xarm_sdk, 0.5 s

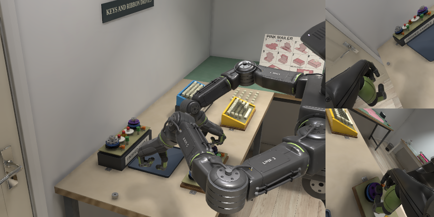R 432 -153 890, -1 0 -100, -83 -56 1, 22, tips 17 21 107, 17 73 108, 6 44 74, -10 40 66, -22 39 60. L 517 256 1000, 0 -1 -100, -100 -2 0, 11, tips 17 -28 106, 18 -66 108, 6 -43 74, -10 -40 66, -21 -39 59. Base. Camera 66 1184 1687, 37 -83 -41, -91 -41 0
right.set_servo_cartesian([431.8, -153.2, 890.3, 179.6, 0.6, -55.9])
right.set_gripper_position(193)
right.move_thumb(16.6, 21.4, 106.8)
right.move_index(16.5, 72.5, 108.0)
right.move_middle(6.3, 43.9, 74.3)
right.move_ring(-10.0, 40.0, 66.0)
right.move_little(-21.7, 38.6, 60.0)
left.set_servo_cartesian([516.6, 255.9, 1000.1, 179.8, -0.4, -89.0])
left.set_gripper_position(101)
left.move_thumb(17.3, -28.3, 106.2)
left.move_index(17.8, -66.0, 107.9)
left.move_middle(6.2, -43.4, 74.0)
left.move_ring(-9.7, -40.2, 66.3)
left.move_little(-21.3, -38.6, 59.2)
base.move(0.0, 0.0, 0.0)

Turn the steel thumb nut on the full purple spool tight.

right.set_servo_cartesian([432.4, -153.3, 890.3, 179.8, 0.2, -56.3])
right.set_gripper_position(129)
right.move_thumb(17.6, 26.4, 106.8)
right.move_index(17.6, 67.5, 108.0)
right.move_middle(6.3, 43.9, 74.4)
right.move_ring(-10.0, 39.9, 66.0)
right.move_little(-21.4, 38.6, 60.0)
left.set_servo_cartesian([516.8, 255.9, 1000.0, 179.8, -0.3, -89.0])
left.set_gripper_position(102)
left.move_thumb(17.3, -27.5, 106.6)
left.move_index(17.8, -65.8, 107.9)
left.move_middle(6.2, -43.6, 73.9)
left.move_ring(-9.8, -40.2, 66.4)
left.move_little(-20.8, -38.9, 58.7)
